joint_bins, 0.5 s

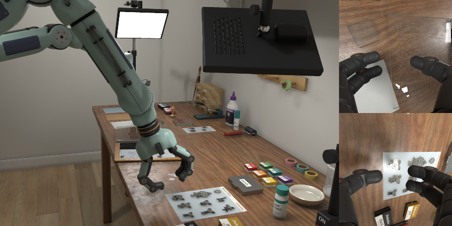R joints -20 51 -30 100 12 12 -17, 710 -234 58, 39 -1 -92, 92 0 39, 44, tips 0 -35 160, 15 31 160, -15 31 160. L joints 19 64 -18 44 7 69 25, 800 446 59, 29 -32 -90, -18 -94 27, 55, tips 0 39 166, 15 -38 166, -15 -38 166. Torso joints 498. Camera 404 -1085 529, 31 91 -28, 95 -32 3

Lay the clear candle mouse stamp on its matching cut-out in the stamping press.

130 140 123 101 115 173 120 71 128 127 128 128 129 128 128 129 128 128 128 128 128 128 128 128 94 128 128 127 128 128 128 128 128 128 128
